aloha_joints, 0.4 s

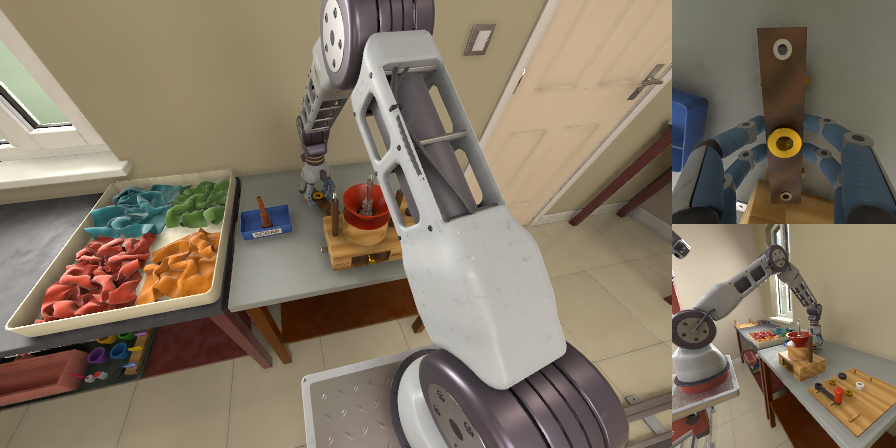R joints -10 50 85 0 45 77, 929 106 47, 0 0 -100, 39 -92 0, 36, tips 18 -25 146, 18 27 146, -18 26 146, -18 -25 146. Torso joints 372. Camera 304 174 583, 67 -14 -73, -21 -98 0
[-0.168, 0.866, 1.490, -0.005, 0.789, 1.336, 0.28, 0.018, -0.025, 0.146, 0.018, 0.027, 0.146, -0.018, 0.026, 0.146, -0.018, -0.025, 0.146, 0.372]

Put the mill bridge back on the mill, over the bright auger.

[-0.164, 0.764, 1.495, -0.005, 0.885, 1.179, 0.17, 0.018, -0.002, 0.137, 0.018, -0.007, 0.132, -0.018, -0.006, 0.133, -0.018, 0.007, 0.132, 0.372]
